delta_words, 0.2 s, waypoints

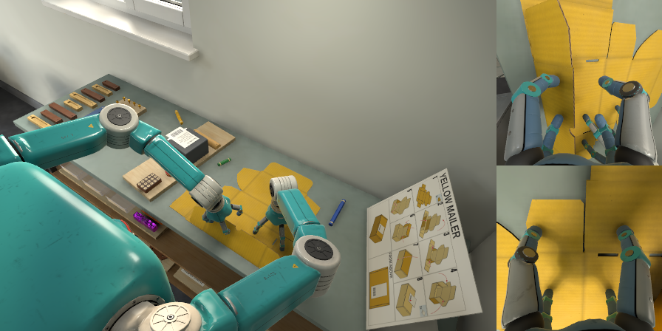R 124 887 565, 1 100 0, -98 1 -18, 126, tips 0 -73 123, 74 0 123, 0 73 123, -73 0 123. L -49 833 572, 20 94 29, -21 -24 95, 78, tips 0 45 123, 46 0 124, 0 -47 123, -45 0 123. Base. Camera 1699, 2 72 70, 100 -3 0

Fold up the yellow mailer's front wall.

R left 1 down 6 near 1 ccw 1t500501500i497500501m500497502r502500500 L right 7 down 6 away 10 tipaway 1 ccw 1 close 14t500499500i495500499m500506500r500500501 B500500500
